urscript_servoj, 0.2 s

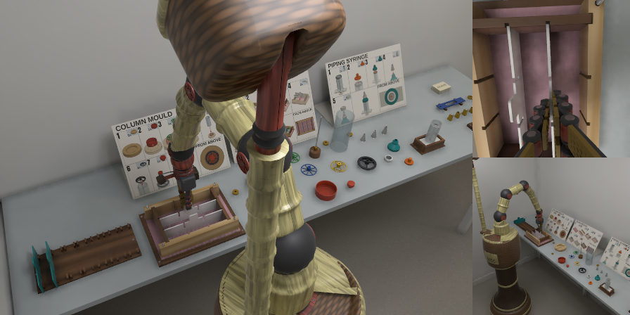R joints 17 27 42 87 -1 24 98, 546 -161 95, 0 -1 -100, 91 -42 0, 3. Torso joints 423. Base. Camera -242 515 1317, 46 -55 -69, -77 -64 0
servoj([0.3031, 0.4712, 0.7345, 1.5116, -0.0095, 0.4159, 1.7138])
rq_move(250)
set_torso([0.423])
set_base([0.000, 0.000, 0.0000])

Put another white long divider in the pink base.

servoj([0.3068, 0.4758, 0.7340, 1.5093, 0.0053, 0.4208, 1.6967])
rq_move(220)
set_base([0.000, 0.000, 0.0002])
